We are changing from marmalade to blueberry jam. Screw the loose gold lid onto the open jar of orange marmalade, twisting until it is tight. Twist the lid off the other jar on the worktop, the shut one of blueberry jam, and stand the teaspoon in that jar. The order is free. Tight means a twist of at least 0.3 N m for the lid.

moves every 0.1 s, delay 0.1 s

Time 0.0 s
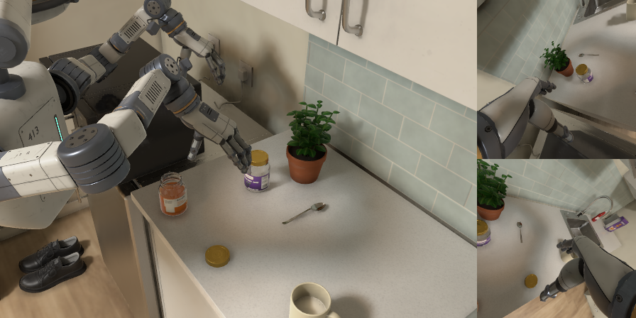C537 R487647447501600500598499481096t515488623i521606624m504606625r487607622l472604602e445601386 L470648541499600500402499519096t515512623i521394624m504394625r487393622l472396602e398643555

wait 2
L501500499
L503501497500501500500
L505501494
L506501492499501500500e506502500
L508501490499502499500e509503499
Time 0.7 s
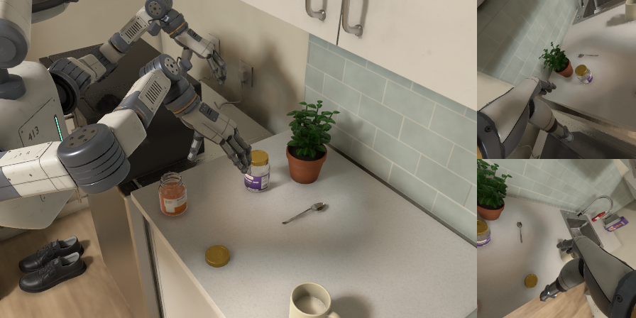C537 R487647447501600500598499481096t515488623i521606624m504606625r487607622l472604602e445601386 L471649540499600500402499520096t515512623i521394624m504394625r487393622l472396602e399643555

L509502488499503499500e509502499
L510502485499503499500e510500499
L511501483498503499500e512500499
L512501482499503499500e511498500
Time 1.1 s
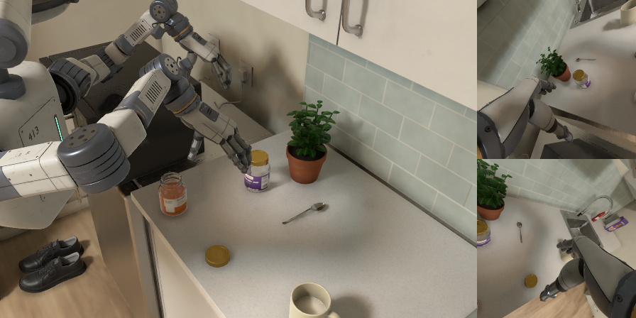C537 R487647447501600500598499481096t515488623i521606624m504606625r487607622l472604602e445601386 L475649535500600498403500524096t515512623i521394624m504394625r487393622l472396602e403644555

L513501481499503499500e512497500
L513501479499503499500e514497499
L512501478500503499500e514496499
L512501478500503499500e514495499
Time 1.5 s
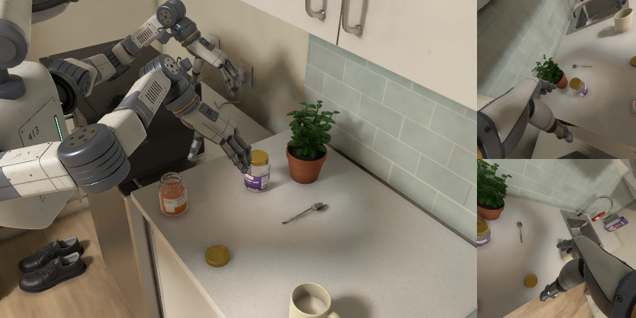C537 R487647447501600500598499481096t515488623i521606624m504606625r487607622l472604602e445601386 L480650527501600497404502528096t515512623i521394624m504394625r487393622l472396602e409642555

L511500478500503499500e514495499
L510500478501503499500e513495499
L509501479501503499500e512492499
L509501480501502499500e510491500
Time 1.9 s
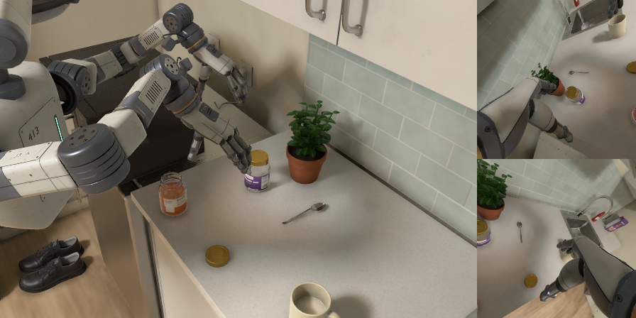C537 R487647447501600500598499481096t515488623i521606624m504606625r487607622l472604602e445601386 L486650516502600498406502533096t515512623i521394624m504394625r487393622l472396602e415639554

L507501482502502499500e511490499
L506501484e509490499
L505502486502500499500e508490499
L504503488e505489500
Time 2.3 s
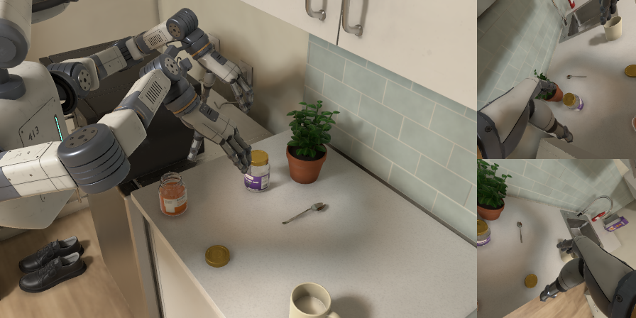C537 R487647447501600500598499481096t515488623i521606624m504606625r487607622l472604602e445601386 L489650508503600500407502535096t515512623i521394624m504394625r487393622l472396602e419635554

L504503490502499500500e504488501
L503504494502498500500e502488501
L502505496502498499500e500489501
L501506498501497500500e499489502
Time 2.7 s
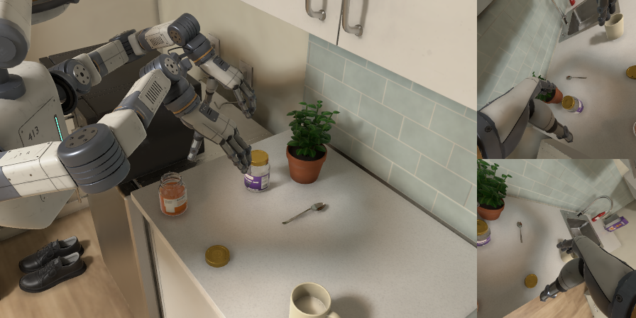C537 R487647447501600500598499481096t515488623i521606624m504606625r487607622l472604602e445601386 L490652504503600504406502534096t515512623i521394624m504394625r487393622l472396602e421629554

L501505500501497500500e498489503
L500506502501496500500e495490503
L499507504500496500500e494491502
L499507505500495500500e493493502
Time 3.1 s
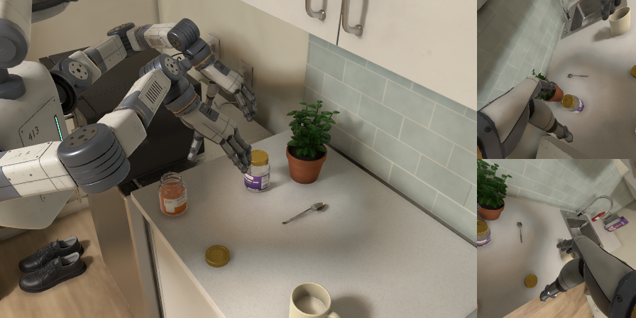C537 R487647447501600500598499481096t515488623i521606624m504606625r487607622l472604602e445601386 L491654504503600506405501530096t515512623i521394624m504394625r487393622l472396602e420625555

L498507506500495501500e493494502
L498506506499496501500e492493502
L497507506499496500500e492493502
Re501501500 L497507505498495500500e492498502
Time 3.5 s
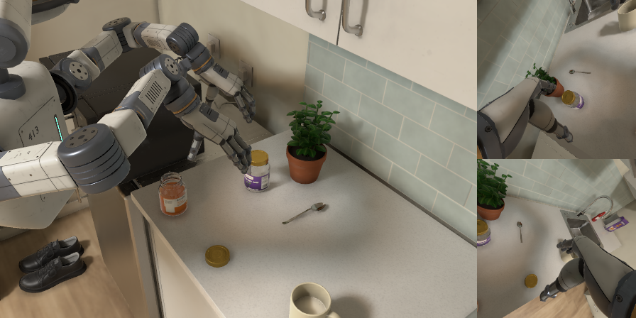C537 R487647447500600500598499481096t515488623i521606624m504606625r487607622l472604602e445602386 L490657507502600506403500523096t515512623i521394624m504394625r487393622l472396602e417622556

L498506505498495500500e494499502
L498506505498495500500e493499503
L497507505498496501500e494500502
L497506504498497501500e495500502
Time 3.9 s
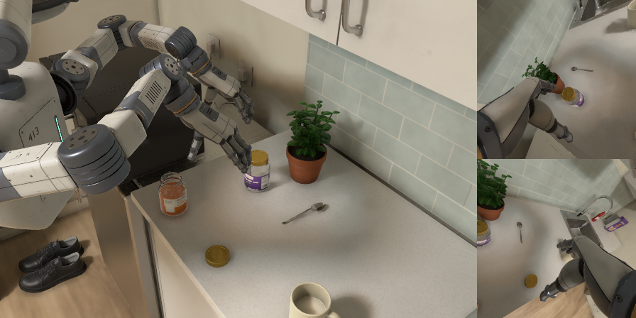C537 R487647447501600500598499481096t515488623i521606624m504606625r487607622l472604602e445602386 L489660509501600504401501516096t515512623i521394624m504394625r487393622l472396602e414621557

L498505503498498501500e496500502
L498504502499498500500e496500502
L498503502499498500500e497501502
L499502501
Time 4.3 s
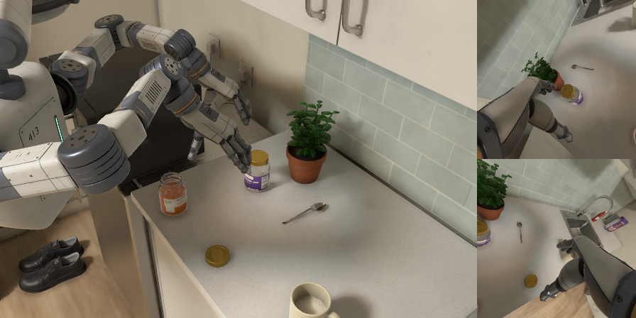C537 R487647447501600500598499481096t515488623i521606624m504606625r487607622l472604602e445602386 L488662510500600501401500512096t515512623i521394624m504394625r487393622l472396602e411621557

L500501501499499500500
hold
hold
R496501496503499500500 Lt500498501i500502501m500502500r500502500l500502501
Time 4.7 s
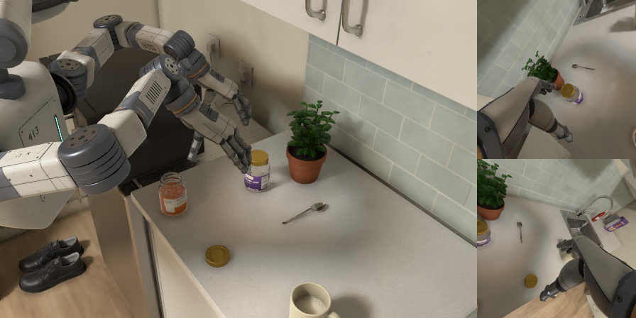C537 R487647447501600500598499481096t515488623i521606624m504606625r487607622l472604602e445602386 L488663510500600500401500510096t515512623i521394624m504394625r487393622l472396602e411621557

R491503491507498501500 Lt500496501i500505501m500505500r500505500l500503502
R484506485512496502500 Lt500496501r500505500
R479510481517493502500 Lt500494501i500506500m500505500r500505500
R477515479521491502500 Lt500497500i500501500m500501500r500505500l500504502
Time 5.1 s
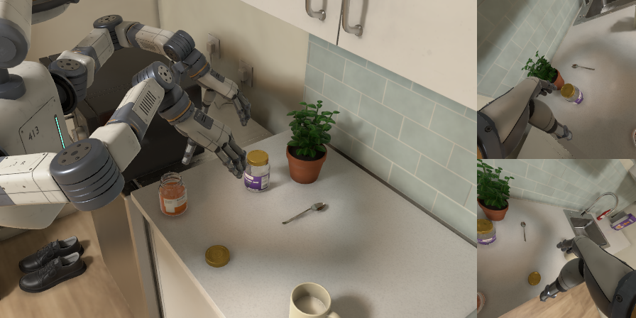C537 R484648445500600507599502483096t515488623i521606624m504606625r487607622l472604602e443605377 L488663510500600500401500510096t515509624i521398625m504397625r488397622l472398603e411621557

R476519479523489503500 Lt500490502i500505501m500502500
R477523483523488503500 L500500498t500499500i500501500m500503500r500502500
R479526487523487503500 L502500494500498500500t500492501i500505501
R481529491523487504500 L505501484500495500500t500486501i500508501m500504500
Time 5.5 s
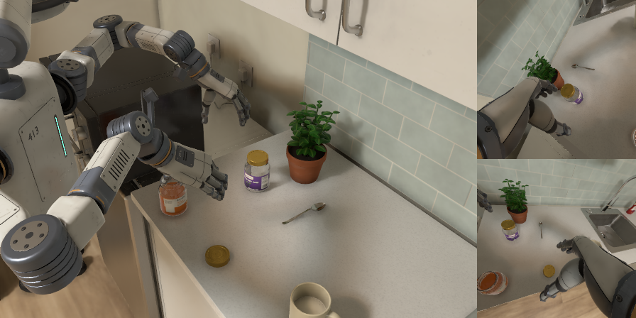C537 R473657437492591541600508502096t515488623i521606624m504606625r487607622l472604602e430620352 L488663510500600500401500510084t515501625i521404626m504401625r488402622l472402606e411621557

R483530494523488504500 L508501472500492500500t500499500i500501500m500501500
R485531499522489504500 L511501459500488501500t500507499i500496499
R487531503521490504500 L513502450500484501500m500499500e565512472
R489530508520492504500 L512505447500483500500e565512462
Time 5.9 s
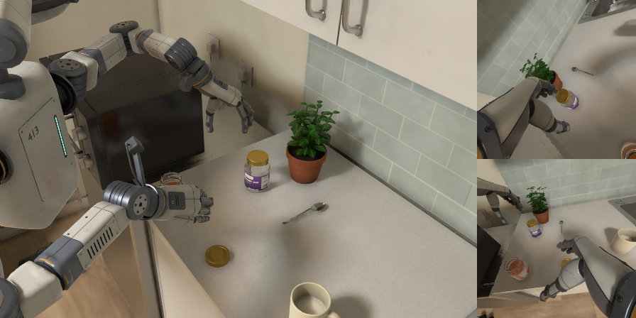C537 R465667436479574563597509521096t515488623i521606624m504606625r487607622l472604602e414635341 L490663501500600500400500501074t515495626i521408626m504404625r488402622l472402606e425625553

R490529511519495504500 L508508447500483500500
R491526516517499503500 L503514447500483500500
R491524520517503503500 L500519447500483500500
R490521525515507502500 L497523448500483500500e536505444
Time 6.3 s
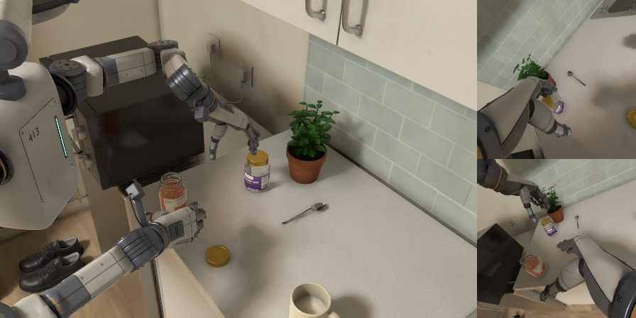C537 R459680440468551580594507533096t515488623i521606624m504606625r487607622l472604602e409648343 L494666478500600500403500475085t515503625i521403625m504403625r488402622l472402606e451630534

R490516528513510502500 L494523450500484500500e529495444
R492508525510510501500 L494518463500488500500e519492457
R494504519507509500500 L493516475499491500500e510497472
R497502513504509499500e525485506 L494514482499493500500e506499478
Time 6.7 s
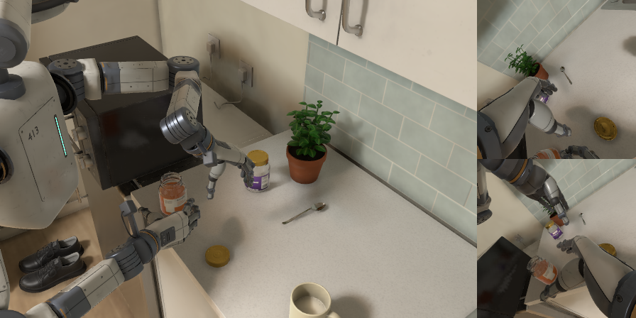C537 R455687453478530593597503522096t515488623i521606624m504606625r487607622l472604602e410657348 L492676455500600501413500451085t515503625i521403625m504403625r488402622l472402606e464630511

R497503513504509500500e520494509 L493514482500493500500e505499477
R496503514504510500500e515503512 L492516480500492501500e505498473
R495501516504511499500e514508516 L488523476499490501500e505496467
R496500515503510499500e514508516 L486526475499489500500e502496463
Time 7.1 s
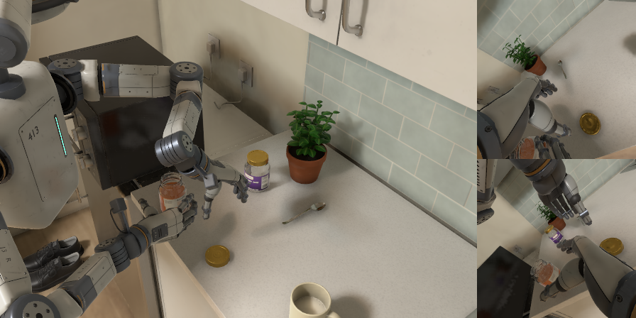C537 R454688460491524597600501509096t515488623i521606624m504606625r487607622l472604602e418654352 L489683447500600501419500441085t515503625i521403625m504403625r488402622l472402606e466630500

R498499509502506500500e510503511 L489520480500491500500e501496470
R500500503e506499505 L494511489500495500500e500496482
R500500501500501500500 L497504495500498500500
L499501499
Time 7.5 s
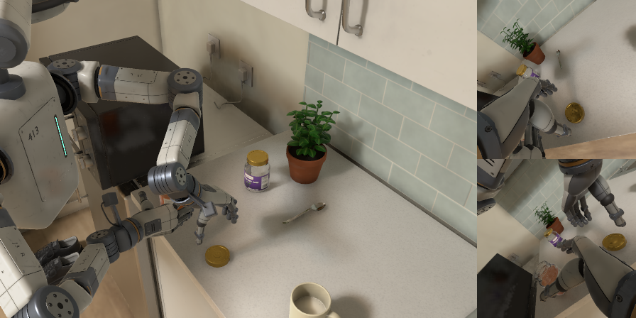C537 R454688464501521598600500499096t515488623i521606624m504606625r487607622l472604602e423656356 L484691439500600500427500431085t515503625i521403625m504403625r488402622l472402606e467628487

hold
hold
R500502500 L500501500
R500507500e500507500 L500507500e500507501
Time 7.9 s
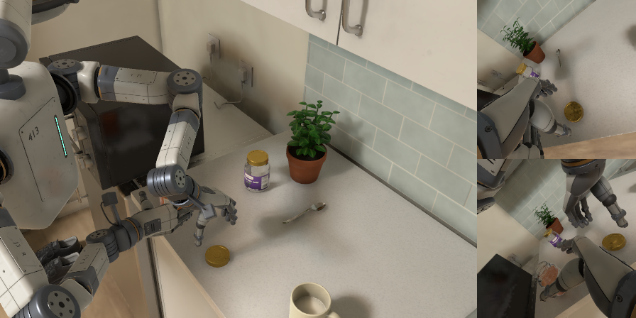C537 R454688464502521598600500498096t515488623i521606624m504606625r487607622l472604602e423656357 L484692439500600501428500431085t515503625i521403625m504403625r488402622l472402606e467628486

R500515500e500515500 L500516500e500515500
R500519500e500520500 L500520500e500519500
R500518500e500519500 L500518500e500518501
R500512500e501512500 L500511500e500513501
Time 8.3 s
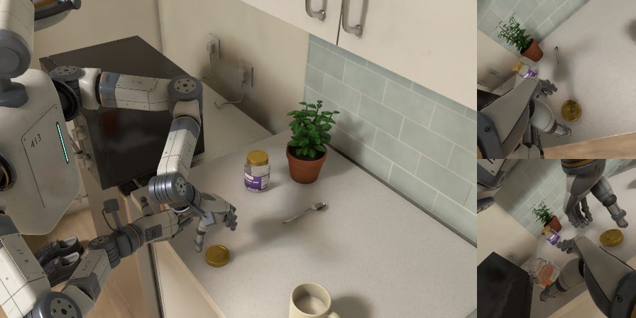C537 R454693464502521598600500498096t515488623i521606624m504606625r487607622l472604602e423662357 L484696439500600501428500431085t515503625i521403625m504403625r488402622l472402606e467634486

Re501504500 Le500504501
hold
hold
hold
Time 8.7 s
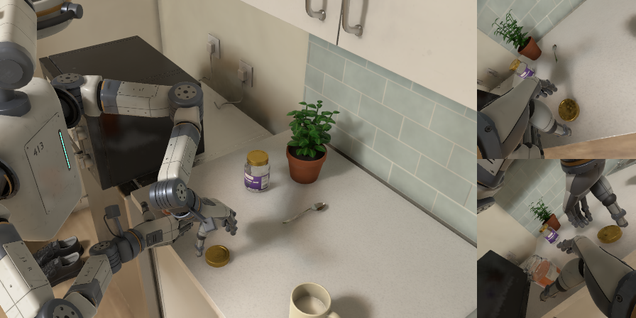C537 R454697464502521598600500498096t515488623i521606624m504606625r487607622l472604602e423665357 L484700439500600500428500431085t515503625i521403625m504403625r488402622l472402606e467637487

L501507501t500497500i500505500m500505500r500505500l500501500
L502514501
L502518501t500497500i500505500m500505500r500505500l500502501
L501520500t500497500l501504502
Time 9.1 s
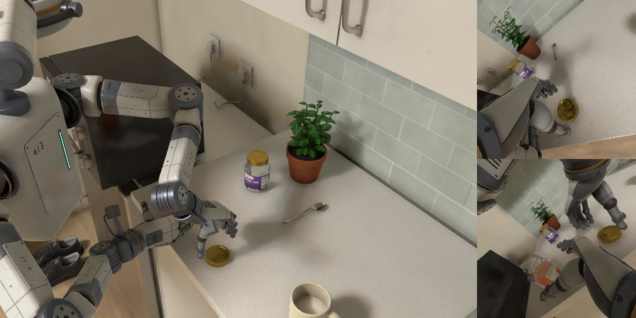C537 R454697464502521598600500498096t515488623i521606624m504606625r487607622l472604602e423665357 L484703439500600501428500431079t515501625i521407625m504407625r488406622l472403606e467638487

L501519500i500502500
L500517500t500489501i500506501m500503500
L500512500t500499500i500502500m500501500
L500506500t500492500i500504500m500503500
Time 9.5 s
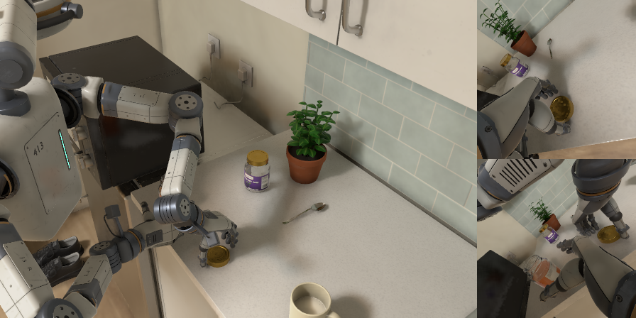C537 R454697464502521598600500498096t515488623i521606624m504606625r487607622l472604602e423665357 L485711439500600501428500431072t515496625i521410626m504409625r488408622l473407608e466643486

Lt500504499i500496499m500498500
Lt500505499
L499503500t500506499i500496500
Lt500505499m500497501
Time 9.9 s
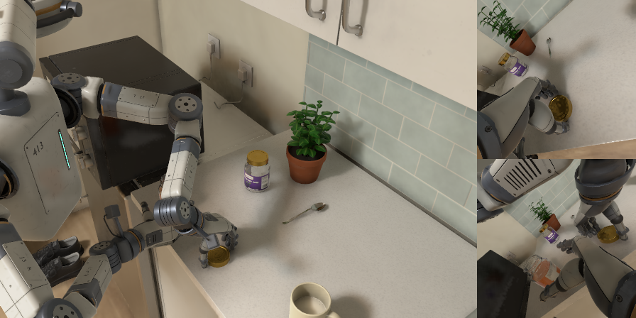C537 R454697464502521598600500498096t515488623i521606624m504606625r487607622l472604602e423665357 L485712439500600501428500431071t515496625i521410625m504410625r488408622l473407608e466643486

R500500501 Lt500495500i500506500m500505501r500505500l500507501
R499502505 Li500505500l500508501
R499504510 L500502500t500493500i500505500r500505500l500508501
R499506518e514503518 L499501500499500501500t500494500i500505500m500505500r500505500l500506500
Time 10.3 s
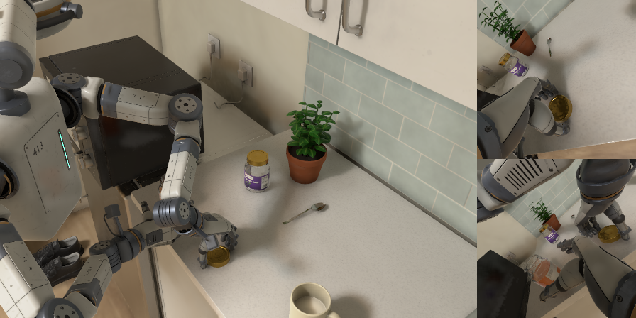C537 R453697465502521598600500498096t515488623i521606624m504606625r487607622l472604602e423665357 L485712439501600501428501431069t515496624i521413625m504411625r488412622l473413609e466644485

R499507525t500505501i500495501m500495500r500495500l500497502e518504526 Lt500495500i500505500m500505500r500505500l500506500
R500507530e515509529 L499501500t500495500i500505500m500499500r500505500l500505500
R500507530i500495501m500495500r500495500l500497502e514508531 L500500500t500495500i500505500r500505500l500505500
R500506527t500504501m500499500r500497500l500497501e515503530 Lt501492500i500504500m500502500l500498500
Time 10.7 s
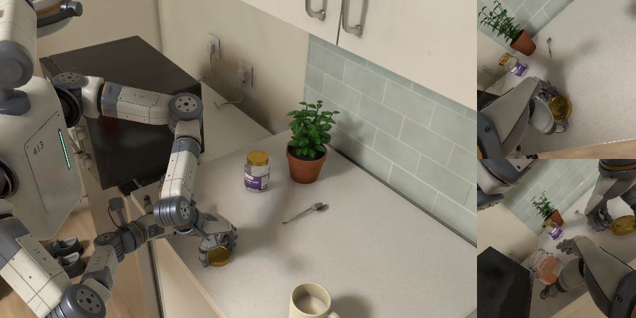C537 R453699473502521598600500498096t515491624i521602625m504604625r488604622l472603603e429668367 L485712439500600501428501431060t515491624i521417625m504414625r488417622l473420609e466643486

R500504524t500511502i500494501m500498500r500494500l500495502e512502525 L500500500t502475497i500513499m500509499
R500503516t500506500i500495500m500495500l500498501 Lt503460490i500521497m500514498
R500502509r500495500l500498501 Lt504457487i499526495
R500501504t500500499i500498499m500495500r500495500l501489504 Lt504456486i499530494m500513498r500502500l500502500
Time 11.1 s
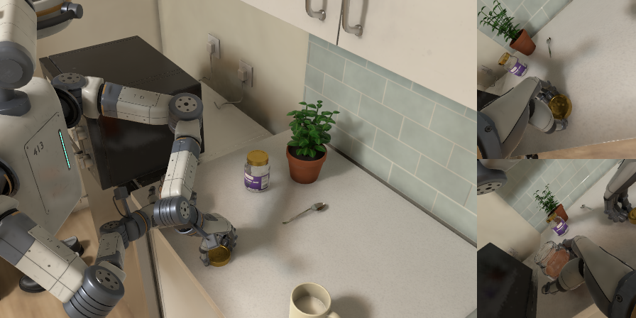C537 R453702485502521598600500498082t515500625i521596626m504599625r488597622l472598606e434670378 L485712439500600500428500431053t515486624i521417626m504417625r488421622l473419609e466643486

R500501502t500503500i500497500m500495500r500495500l500497501 Lt504457485i499531493r500504500l500503500
Rt500505500i500496500m500495500r500495500l500494502 L500498500r500503500
Ri500495500m500495500r500495500l500496501 L500494500t505457485
Rt500504500i500496500m500495500r500499500 L500485500500498500500
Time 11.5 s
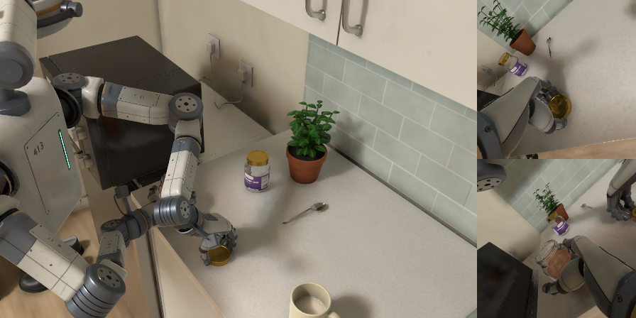C537 R453702486502521598600500498075t515502625i521592626m504593625r488591622l472593608e434671379 L485712439500600500428500431052t514484624i522417626m504417625r488424622l473422609e466643486

Rt500504500i500496500m500495500r500501500 L500475500500495500500e502485499
Rt500504500i500495500m500495500 L501464499500491500500e502476495
Rt500504500m500495500e500499500 L501457498500487500500e501464491
Rt500504500i500495500m500495500 L500455498500483500500e498455487
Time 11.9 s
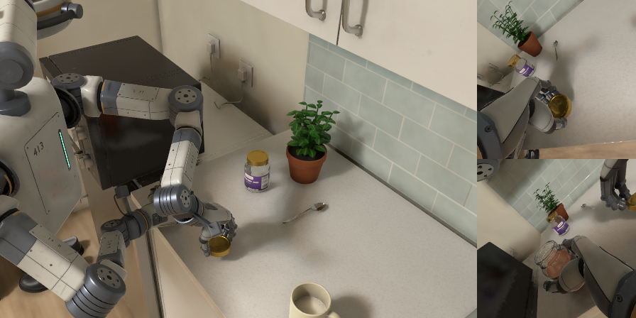C537 R453702486502521598600500498066t515507625i521587625m504587625r488590622l472589608e434670379 L485704439500600500432500427052t514484624i522417626m504417625r488424622l473422609e467637485

Rt500504500i500495500m500495500 L497455499500481501500e495455487
Rt500502500i500499500m500499500l500498501 L494456498500481501500e492459488
Rt501519498i500491499m500496499r500497500l500497501 L493459499500482500500e490462489
Rt503536492i500483498m500491498r500495500l500497501 L493467499500485500500e491472492
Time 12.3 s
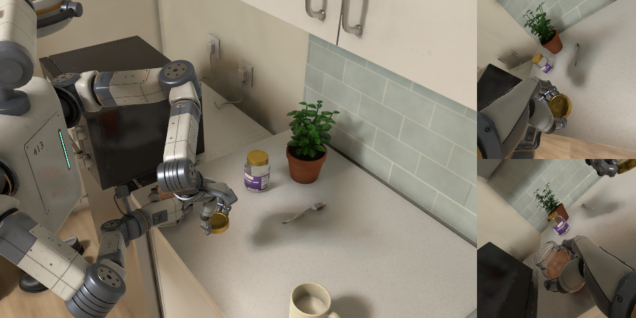C537 R453702486502521598600500498059t515509625i521583625m504583625r488591622l472588609e434670379 L484682438500600500456500410052t514484624i522417626m504417625r488424622l473422609e465618480

Rt504545487i499477496m500487497r500494500 L494476499500489501500e492479494
Rt503542488r500494500l500496501 L496487499500494501500e494486495
Rt502542487i499474496m500484497r500494500 L498495500e496491497
R501499500r500494500l501495501 L500499500500499500500e498496499
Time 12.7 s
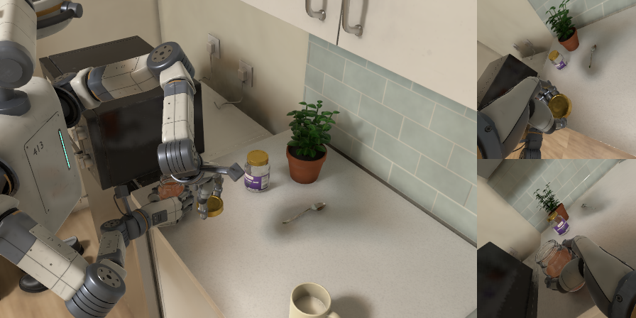C537 R453702486502521598600500498052t517515624i521582625m504583625r488587622l472588609e434670379 L481671438500600500472499404052t514484624i522417626m504417625r488424622l473422609e461608477

R501497500 L500500500
R501494501
R501490502
R501489503
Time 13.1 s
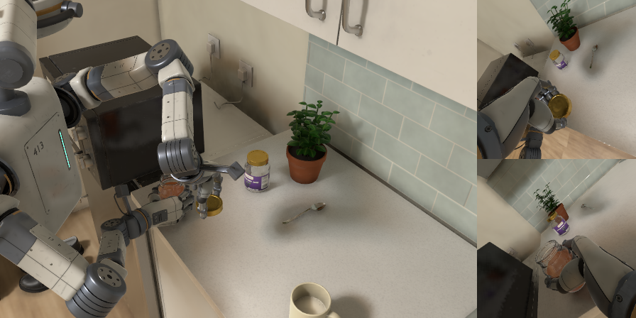C537 R453702486502521598600500498052t516514624i520581625m504582625r487586622l472587609e435670379 L481670438500600500473500404052t514484624i522417626m504417625r488424622l473422609e461607477

R501490502
R501493501
Rt501543487r501494499
hold
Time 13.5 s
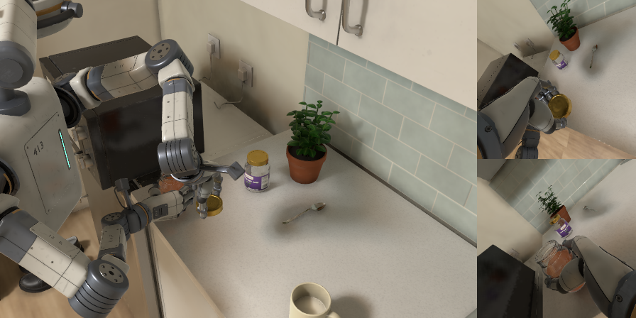C537 R454698487502521598600500498052t516514624i520581625m504582625r487586622l472587609e436668380 L481670438500600500473499404052t514484624i522417626m504417625r488424622l473422609e461607477

hold
R504499494500501500500 Lt506457485i498531493m501514497
R508499487500504500500e502493494
R514499477499507500500e503488490
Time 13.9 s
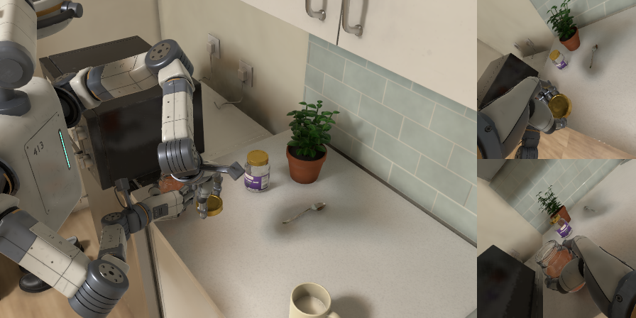C537 R454698487502521598600500498052t516514624i520581625m503582625r487586621l472587609e436668379 L481670438500600500473499404052t514484624i522417626m504417625r488424622l473422609e461607477

R519500470499509500500e500489484
R524500463500512500500t500543487i501475496l502497500e494492478
R525500461500513500500
R526500459500513500500 L500501500
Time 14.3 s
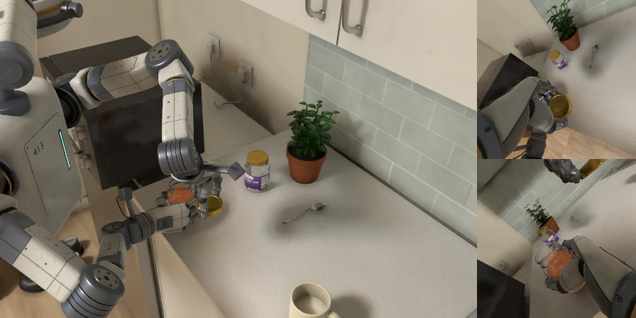C537 R462698476513521597599500487052t516514624i520581625m503582625r487586621l472587609e435664372 L481671438500600499473499404052t516485625i521417625m504418625r488424622l473422609e461607477

R526499460500512500500l502495501 L500504500e498497498
R527499460500513500500 L500507500e497496496
R526499462500513500500 L500510500e499499496
R522499467499511500500 L499512500
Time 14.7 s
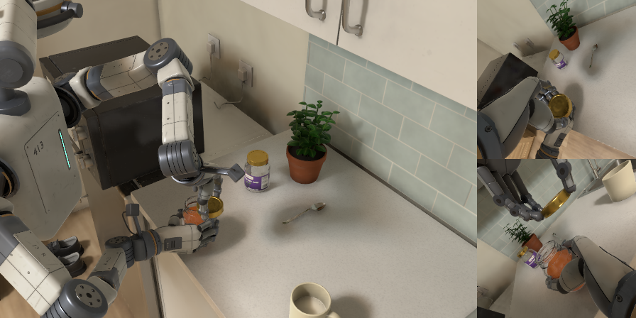C537 R475698456534521592594500465052t515514624i521581625m504582625r488586621l473588609e431661362 L481672438500600499473499404052t516485625i521417625m504418625r488424622l473422609e460606476

R517499473499509500500 L499511500
R510500483500506500500 L500507500
R506500492
hold
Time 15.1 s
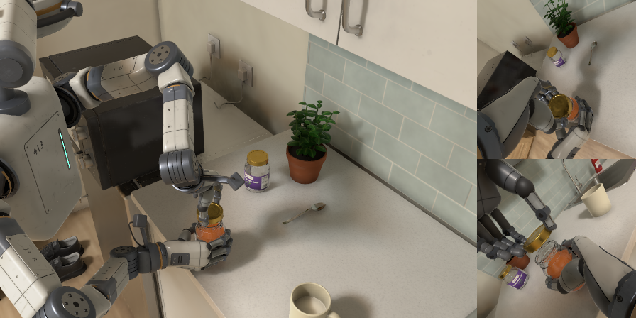C537 R483698444546521586588500453052t515514624i521581625m504582625r488586621l473588609e428659358 L481677438500600500473500404052t516485625i521417625m504418625r488424622l473422609e461608476

R500499499r500494500l500495501 L500500500t503457485
R499499500499501500500
R500499500
R500499501500500500500
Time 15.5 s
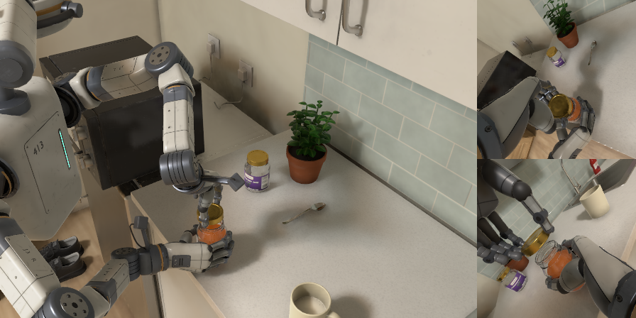C537 R484698443547521586588500452052t515514624i521581625m504582625r487586621l472588609e428659358 L481677438500600500473500404052t516485624i521417625m504418625r488424622l473422609e461608476

R500499500
hold
L500501501
L501504504496500501500
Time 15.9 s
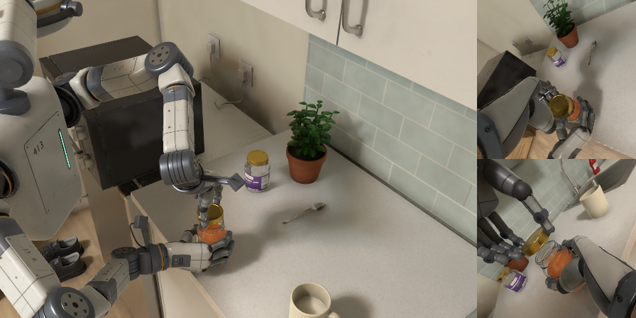C537 R484698443547521586588500452052t515514624i521581625m504582625r487586621l472588609e428659358 L481677438500600500473499404052t516485624i521417625m504418625r488424622l473422609e461608476

L501509507492500502500
L501511507493500502500
L501511505496500501500t502457485m502513497
L500509501498500501500
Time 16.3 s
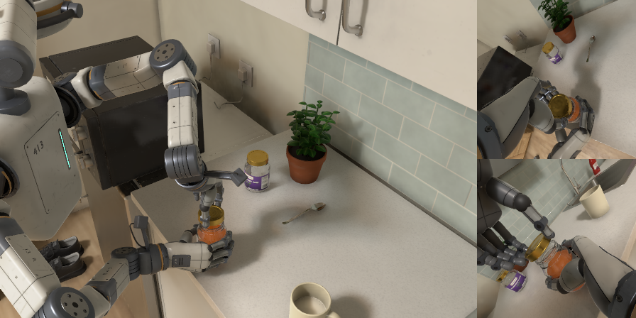C537 R484698443547521586588500452052t515514624i521581625m504582625r487586621l472588609e428659358 L482680440498600491473491404052t516485624i521417625m504418625r488424622l473422609e463609481

L499506498
L499503496
Rt503543487 L498501495
L498501495502500499500
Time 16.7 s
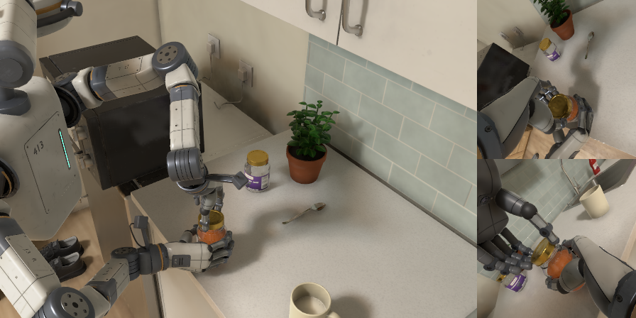C537 R484698443547521586588500452052t514514624i521581625m504582625r487586621l472588609e428659358 L482683439497599490473489404052t514484624i521417625m505417625r488424622l473422609e463610482

L498501496503500499500
L499502497505500499500
L499502498506500499500
L499503499505500499500t506458485m500515497
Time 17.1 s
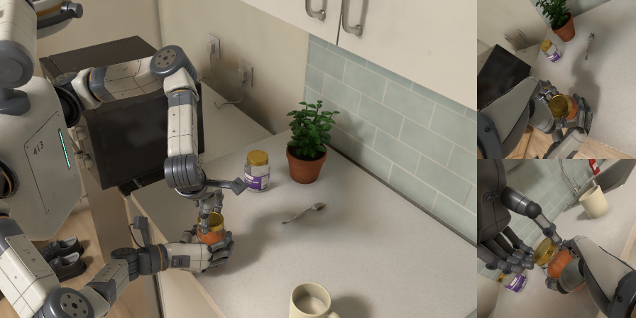C537 R484698442548520586587500451052t515514624i521581625m504582625r487586622l472588609e427659357 L481683438498600495473494404052t514484624i521416625m505417625r488424622l473422609e463611478

L500503501503500499500
L500503502
hold
hold
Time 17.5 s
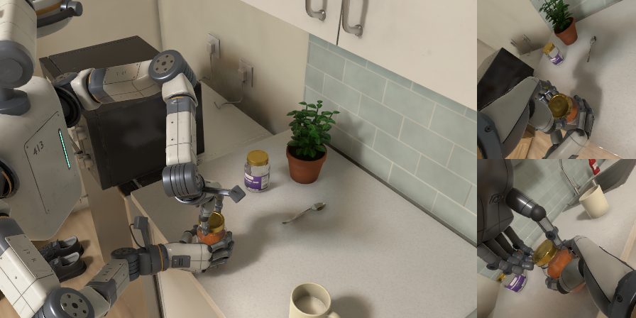C537 R484698443547521586588500452052t515514624i521581625m504582625r487586622l472588609e427659358 L482684439500600500473500404052t514484624i521416625m505417625r488424622l473422609e462612475

hold
L500501500499510500500
L500501500499521500500e499492509
L500501500499531500500
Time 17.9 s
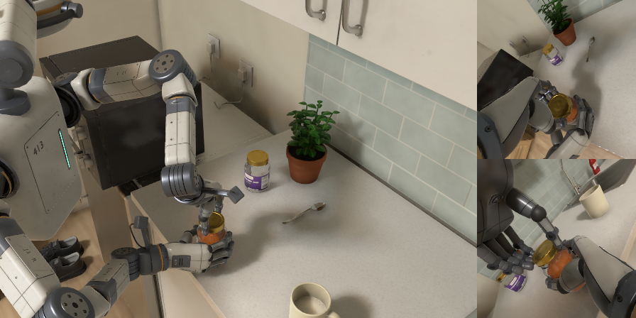C537 R484698443547521586588500452052t514514624i521581625m503582625r487586622l472588609e428659358 L482685439500600500467500405052t515484624i521416625m504417625r488424622l473422609e462612476

L500501500499539500500
L500501500499546500500
L500501500500551499500e501496537
L500501499500553499500
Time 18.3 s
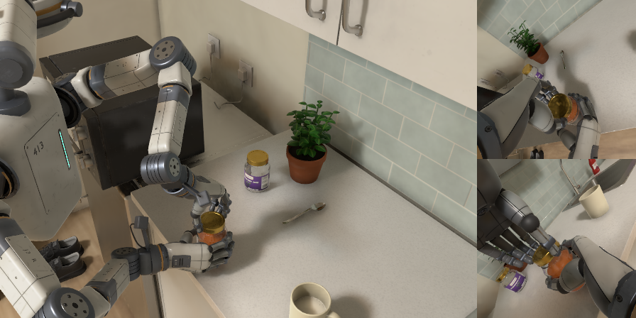C537 R484698443547521586587500451052t515514624i520581625m503582625r487586622l472588609e428659358 L482685439499600500423500437052t515484624i521416625m504418625r488424622l473422609e462607485

L501501499499554500500
L500500499499555500500
L500500500499554499500e489503550
L500500500499550499500
